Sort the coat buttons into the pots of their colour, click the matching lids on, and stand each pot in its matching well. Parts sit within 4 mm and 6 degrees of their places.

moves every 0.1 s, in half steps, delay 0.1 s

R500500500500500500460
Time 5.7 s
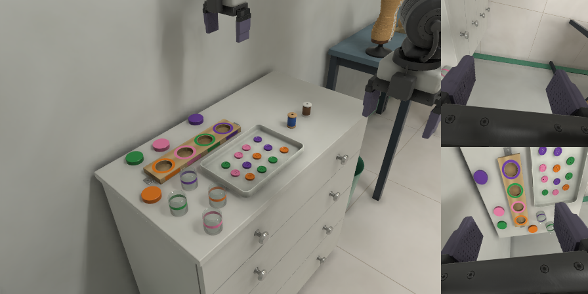C538 R502582468500600500571500430094e539521539 L576593378500600500572500430094e655554362

R507500495500500500460
R518500484500502500460
R537508473500506500500
R558516465500508500460
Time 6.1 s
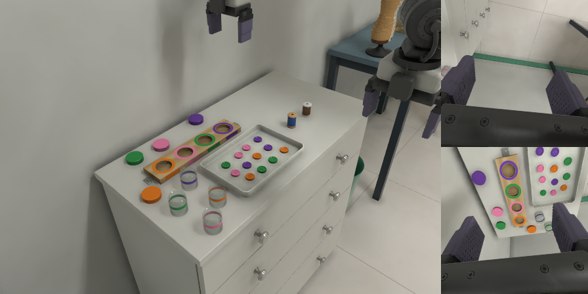C538 R505582466500600500570500429085e539522539 L576593378500600500572500430094e655554362

R577532471500508500460
R586548484500510500460
R588560504500512500500
R582568520500512500500
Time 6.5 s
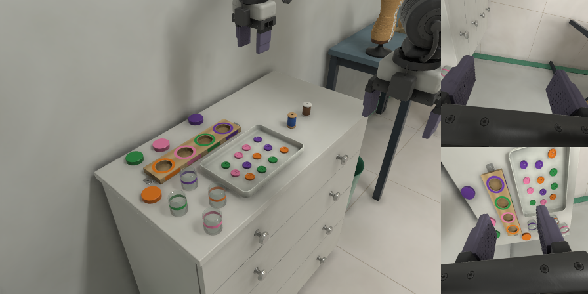C538 R521590461500600500565500424049e543528538 L576593378500600500572500430094e655554362

R575572533500512500500
R570574541500512500500
R562570542500510498500
R552562541500508498500
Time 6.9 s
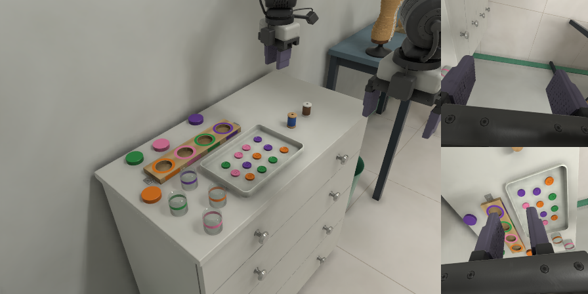C538 R536605468500600500558500419032e551532543 L576593378500600500572500430094e655554362

R537548534500506500500
R526534527500504500500
R515518513
R506506505
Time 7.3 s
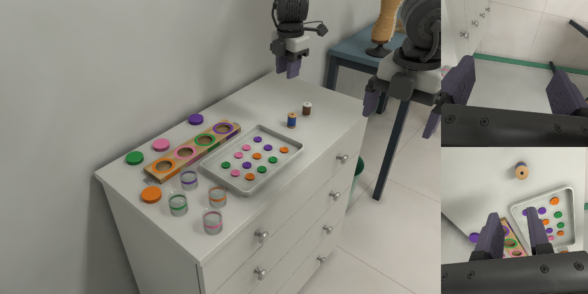C538 R544615474500600500555500417032e556534547 L576593378500600500572500430094e655554362

hold
hold
B501500500
R498500500 B509500500
R498500500 B522500500
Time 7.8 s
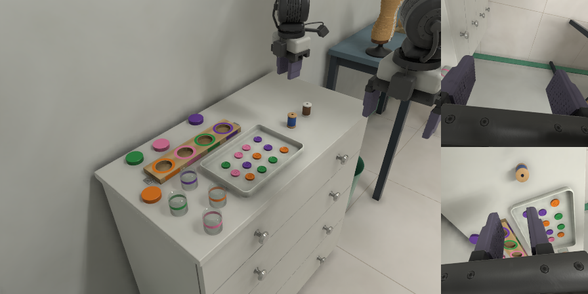C538 R544615474500600500555500417032e557534547 L576593378500600500572500430094e655554362

B536500500
B549500500
B558500500
B562500500
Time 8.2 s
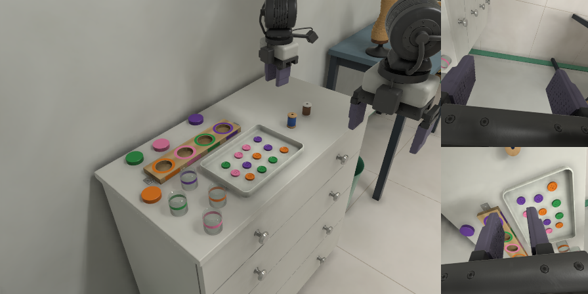C538 R533615463500600500555500417032e548534538 L564593367500600500572500430094e646554353

B563500500
B559500500
B552500500
B541500500
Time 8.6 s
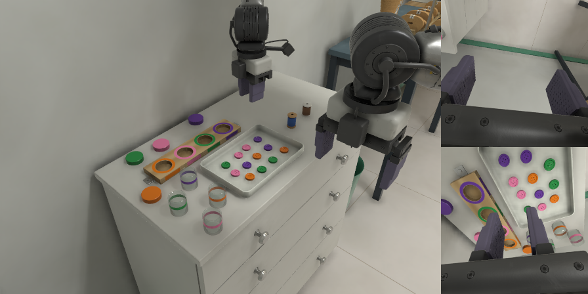C538 R514615444500600500555500417032e529534519 L546593348500600500572500430094e628554334

B528500500
B513500500
hold
hold
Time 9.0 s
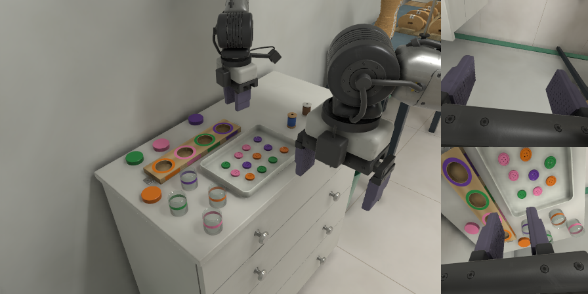C538 R507615437500600500555500417032e520534510 L539593340500600500572500430094e619554325

hold
hold
hold
hold
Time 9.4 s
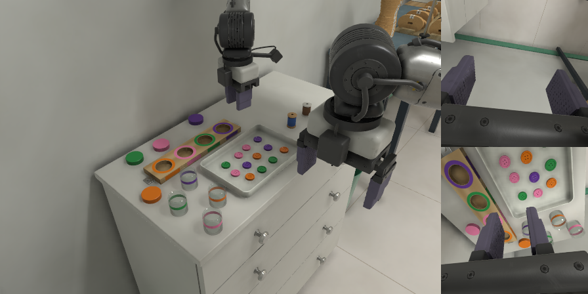C538 R508615438500600500555500417032e521534510 L539593341500600500572500430094e619554325

R500502500 L500502500
R500510500e500510500 L500510500e500510500
R500524500e500526500 L500524500e500526500
R502540500e500540500 L500540500e500540500
R502550500e502548498 L500550500e500546502
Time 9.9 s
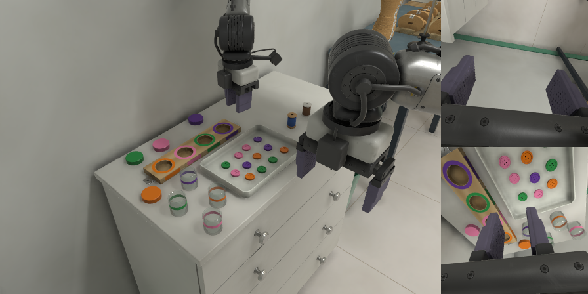C538 R507617437500600500555500417032e521536510 L539595341500600500572500430094e619557325

R500556500e502550496 L500556500e502546502
R500550500e502548498 L500550500e502544502
R500542500e500542500 L500542500e500542500
R500540500e500540500 L500540500e500542500
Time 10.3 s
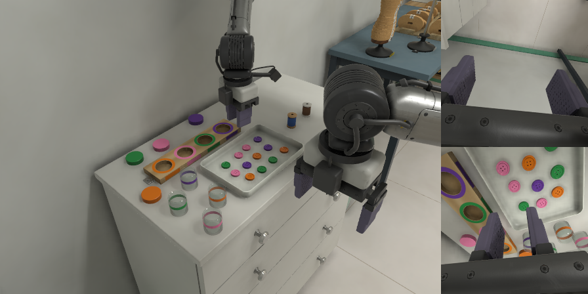C538 R508628437500600500555500417032e521547510 L539606341500600500572500430094e619566326

R500540500e500540500 L500540500e500542500
R500540500e500540500 L500540500e500542500
R500540500e500542500 L500540500e500542498
R500540500e500542500 L500540502e500542498
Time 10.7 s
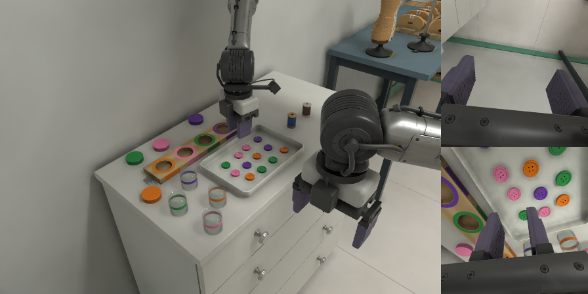C538 R508637437500600500555500417032e521555510 L539615341500600500572500430094e619575326

R500542500e500542500 L500542500e500542500
R500536500e498538502 L500538500e500542500
R500526500e496530504 L500526500e498536498
hold
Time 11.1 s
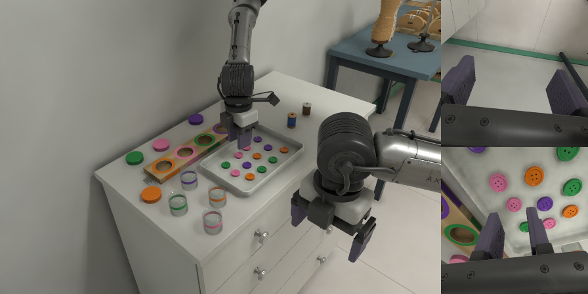C538 R508645437500600500555500417032e521564510 L539623341500600500572500430094e619584326

hold
hold
hold
hold
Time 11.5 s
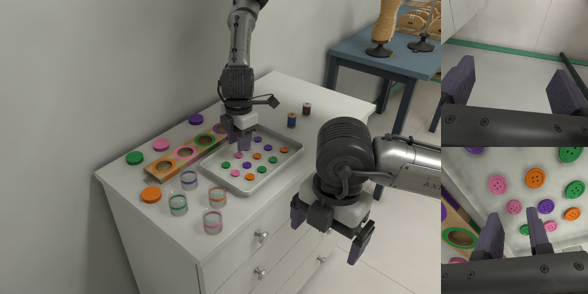C538 R508647437500600500555500417032e520566510 L539624341500600500572500430094e619586325

R498510500
R496520500
R498532500
R498536500
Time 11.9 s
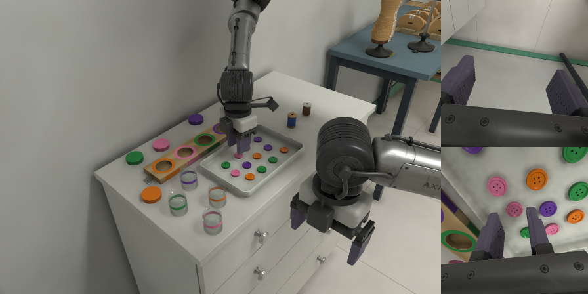C538 R507649437500600500555500417032e521567510 L539624341500600500572500430094e619586325

R500532500
R500524500
R498512500
R498504500
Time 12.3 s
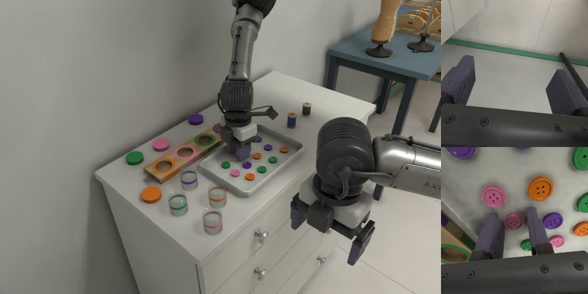C538 R507655437500600500555500417032e523570508 L539624341500600500572500430094e619586325

hold
R500500500500500500490
hold
hold
hold
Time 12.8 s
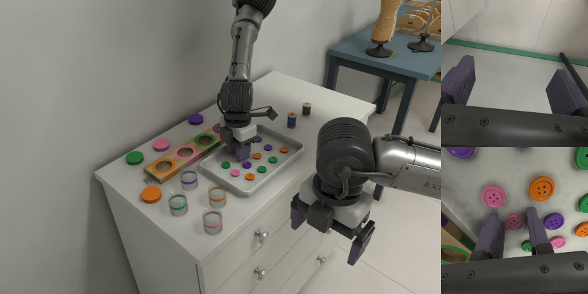C538 R507656437500600500555500417028e523571508 L539625341500600500572500430094e619586325

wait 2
R500498500
R500486500
R500472498500504500500
R497452492500512500500
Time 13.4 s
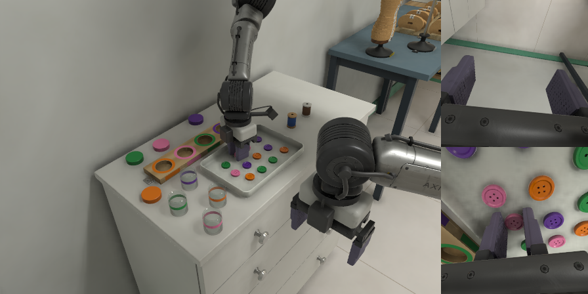C538 R507654437500600500555500417024e523570508 L539625341500600500572500430094e619586325

R494440479500522500500
R488446457500526500500
R482460434500528500500
R478478414500532500500
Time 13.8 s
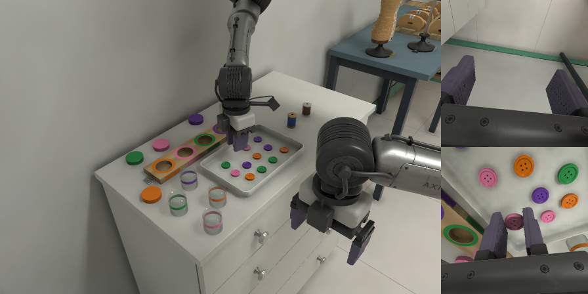C538 R506644433500600500544500410024e521568508 L539625341500600500572500430094e619586325

R473492403500534500500
R471500401500536500500
R471500399500536502500
R471500399500536502500
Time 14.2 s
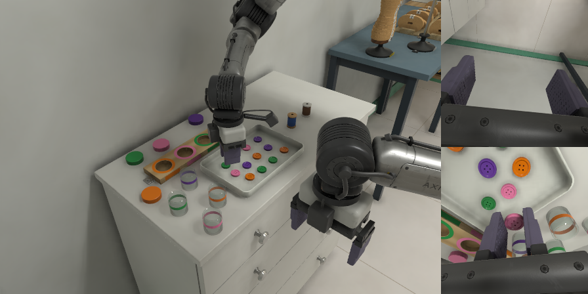C538 R500641414501600500521500402024e521581492 L539625341500600500572500430094e619586325

R473502399500534500500
R473502399500534500500
R473500401500534500500
R476504413500532502500
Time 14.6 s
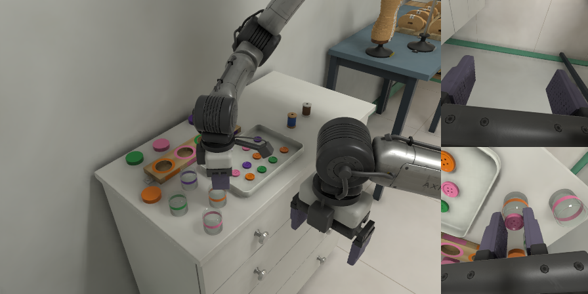C538 R495641393500600500495500400024e521590470 L539625341500600500572500430094e619586325

R479510428498526502500
R486518452498516500500
R492520475500510500500
R497514492
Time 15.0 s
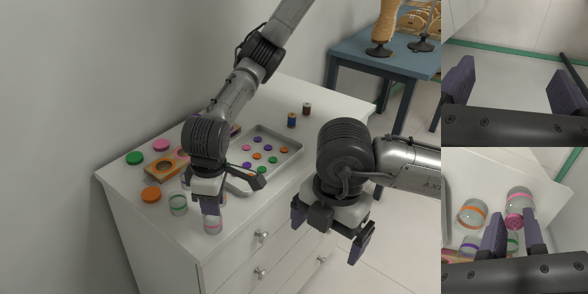C538 R490643377500600500477500403024e522592453 L539625341500600500572500430094e619586325

hold
hold
hold
hold
R500500500500500500508
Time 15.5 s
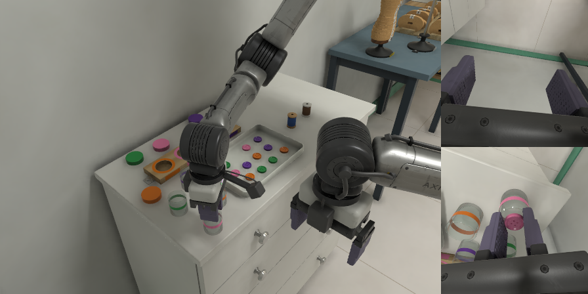C538 R490645376500600500475500403024e522592451 L539625341500600500572500430094e619586325

hold
hold
hold
R502498502
R505490511500502500500
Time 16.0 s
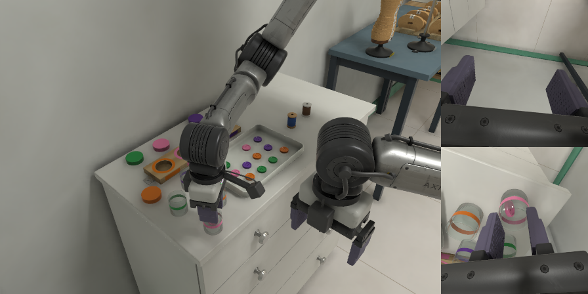C538 R490645376500600500475500403032e522592451 L539625341500600500572500430094e619586325

R508484525500504500500
R515486552500514500500
R523492579500524500500e516506580
R531496597500530500500e527504597
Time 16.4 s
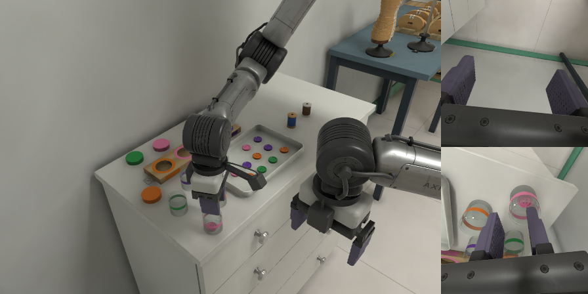C538 R491642381500600500470500404032e524593457 L539624341500600500572500430094e619586325

R534498606500534500500e536500604
R536500606500534500500
R534504604500534500500
R531514593500530500500
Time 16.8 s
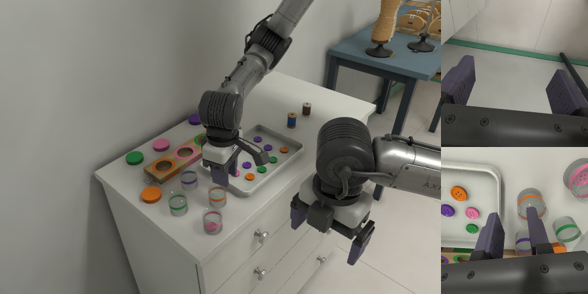C538 R498641402500600500449500414032e531593478 L539624341500600500572500430094e619586325

R525524577500526500500
R516530548502518500500
R506528521502510500500
R502518504
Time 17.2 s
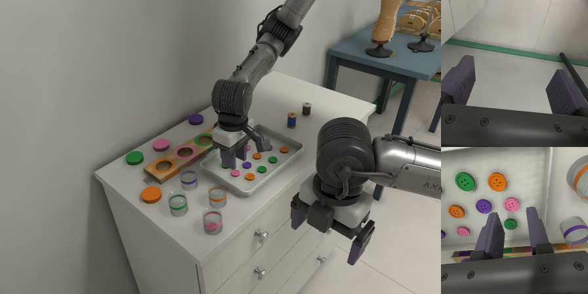C538 R504646419500600500434500425032e540591492 L539625341500600500572500430094e619586325

hold
R500502502500500500500
R500500500
R500502500
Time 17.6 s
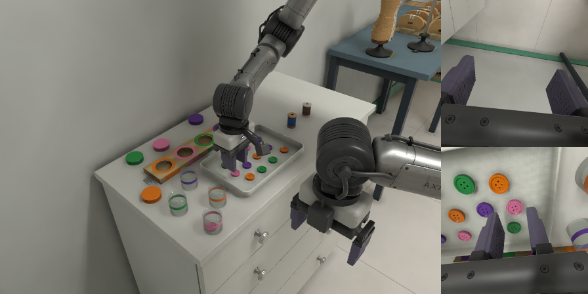C538 R504648419500600500433500426032e541592492 L539625341500600500572500430094e619586325

R500516498
R500530500
R502536498
R500532498
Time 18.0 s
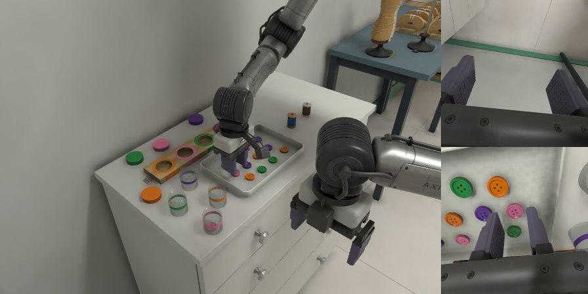C538 R504651419500600500433500426032e541592491 L539625341500600500572500430094e619586325

R500520500
hold
hold
R500500500500500500490
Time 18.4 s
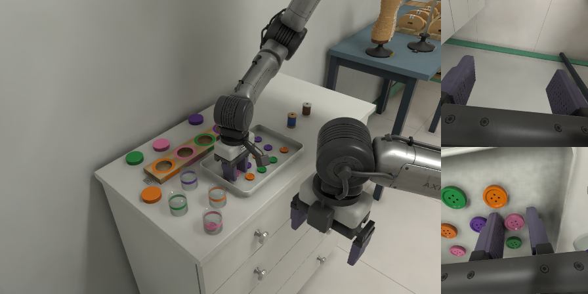C538 R504656419500600500433500426032e542593490 L539625341500600500572500430094e619586325

hold
hold
hold
R500496500
R500484500
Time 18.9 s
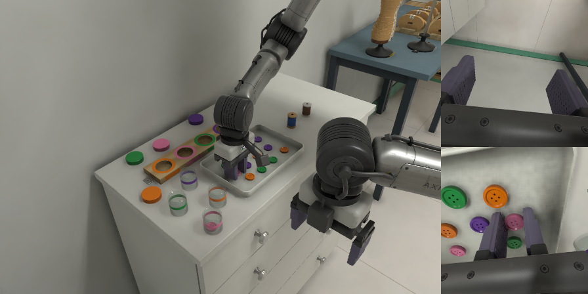C538 R504656419500600500433500426024e542593490 L539625341500600500572500430094e619586325

R498470498
R495450489e482492502
R492438475e475494492
R483444450
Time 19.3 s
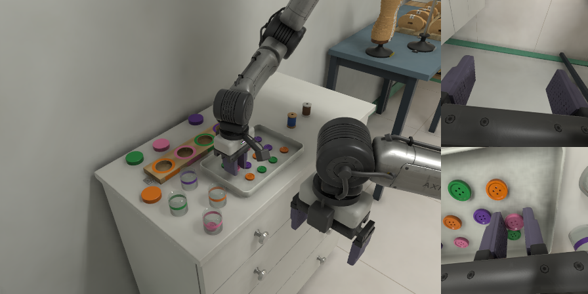C538 R504650418500600500433500426024e541592490 L539625341500600500572500430094e619586325

R477462427
R471482409
R467494400
R468500396
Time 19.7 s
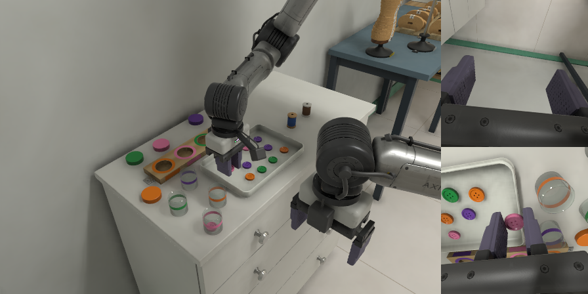C538 R499641405500600500433500426024e535594479 L539625341500600500572500430094e619586325

R468500396
R471504407
R473510421
R483516448
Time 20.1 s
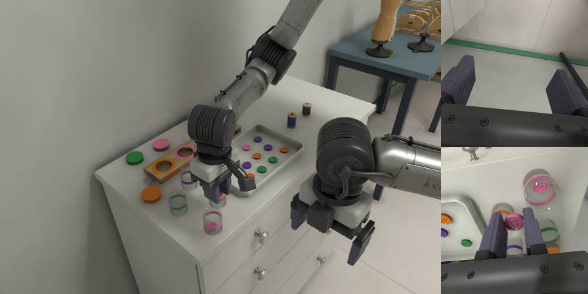C538 R492641384500600500433500426024e529596457 L539625341500600500572500430094e619586325

R491520471
R497514492
hold
R500500500
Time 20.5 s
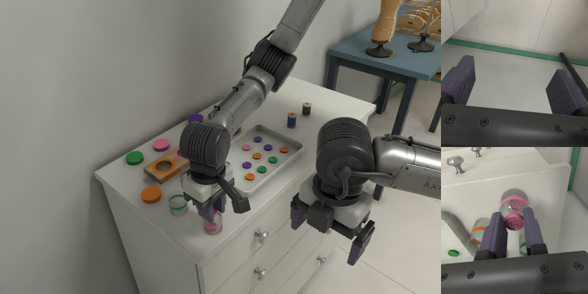C538 R490645376500600500433500426024e528595448 L539625341500600500572500430094e619586325

hold
R500500500500500500508
hold
hold
hold
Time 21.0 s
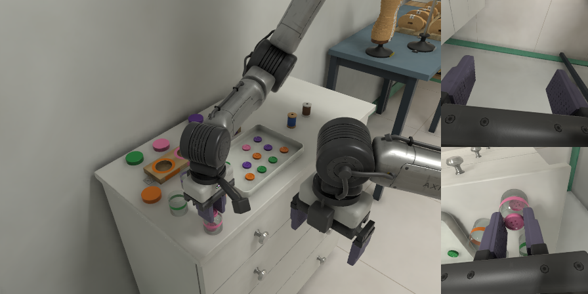C538 R490645376500600500433500426029e528595448 L539625341500600500572500430094e619586325

R500498502
R501492510
R504486524e495498528
R508486547e499500552
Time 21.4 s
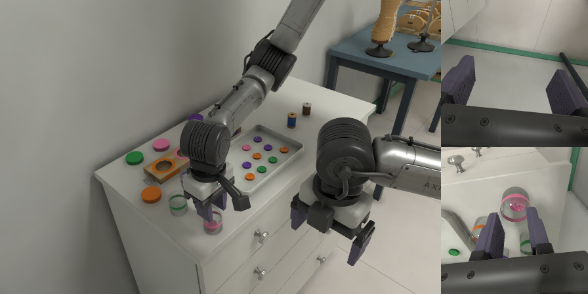C538 R490643377500600500433500426032e528595449 L539625341500600500572500430094e619586325

R511490571
R516496590
R516500602
R516500606
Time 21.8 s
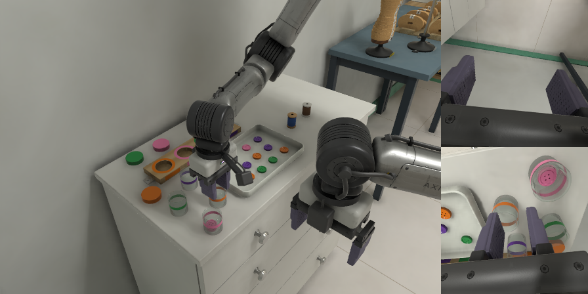C538 R493642393499600500433500426032e529596463 L539625341500600500572500430094e619586325

R514500606
R516500604
R517504600e521470596
R514514588
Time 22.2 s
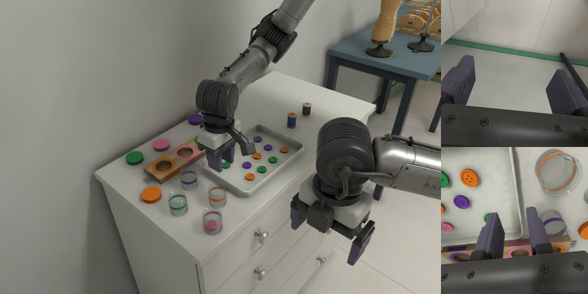C538 R496642415500600500433500426032e534592484 L539625341500600500572500430094e619586325

R509524569
R506530541
R504528518
R502518504
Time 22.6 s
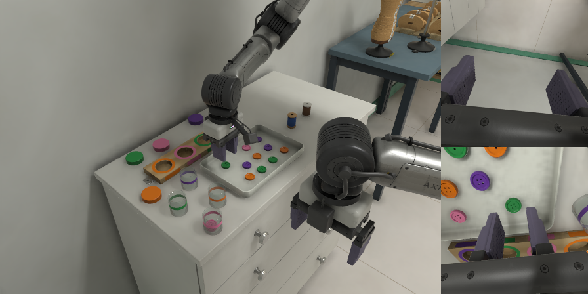C538 R498647427500600500433500426032e538588497 L539625341500600500572500430094e619586325

hold
hold
hold
R500516500
R500532500
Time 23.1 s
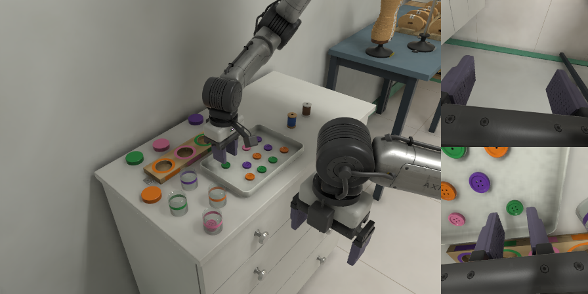C538 R498648428500600500433500426032e539588497 L539625341500600500572500430094e619586325

R500538500
R500530500
R498518500
hold
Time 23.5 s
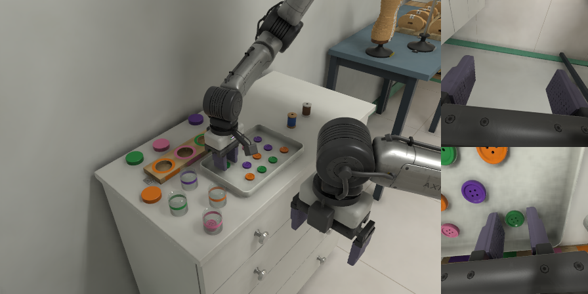C538 R498655428500600500432500426032e540590495 L539625341500600500572500430094e619586325

hold
R500500500500500500490
R502500500
hold
hold
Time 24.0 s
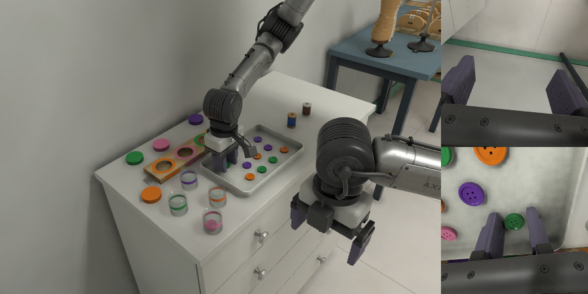C538 R498656428500600500432500426030e540590495 L539625341500600500572500430094e619586325

hold
hold
R500498500
R498484500
R498468498
